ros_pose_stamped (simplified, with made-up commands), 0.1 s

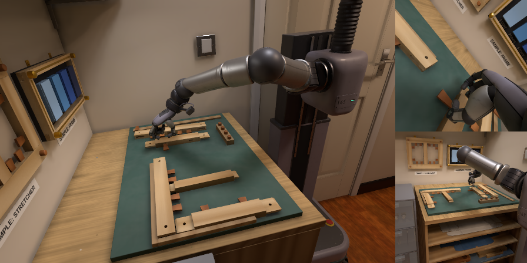R 32 -664 60, 2 -2 -100, 3 -100 3, 16, tips 14 20 90, 14 59 91, 5 36 62, -8 34 55. Base. Camera 748 -654 449, -87 14 -46, 20 98 -8
pose: {position: {x: 0.0317, y: -0.6641, z: 0.0605}, orientation: {x: 1.000, y: 0.016, z: 0.009, w: 0.013}}
gripper: {position: 0.0157}
thumb: {thumb_x: 0.0143, thumb_y: 0.0196, thumb_z: 0.0902}
index: {index_x: 0.0140, index_y: 0.0595, index_z: 0.0911}
middle: {middle_x: 0.0052, middle_y: 0.0363, middle_z: 0.0620}
ring: {ring_x: -0.0085, ring_y: 0.0337, ring_z: 0.0550}
base: {forward: 0.0000, left: 0.0000, turn_left: 0.000}

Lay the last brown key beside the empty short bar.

pose: {position: {x: 0.0315, y: -0.6634, z: 0.0662}, orientation: {x: 1.000, y: 0.016, z: 0.009, w: 0.013}}
gripper: {position: 0.0160}
thumb: {thumb_x: 0.0143, thumb_y: 0.0194, thumb_z: 0.0902}
middle: {middle_x: 0.0052, middle_y: 0.0364, middle_z: 0.0614}
ring: {ring_x: -0.0085, ring_y: 0.0343, ring_z: 0.0546}
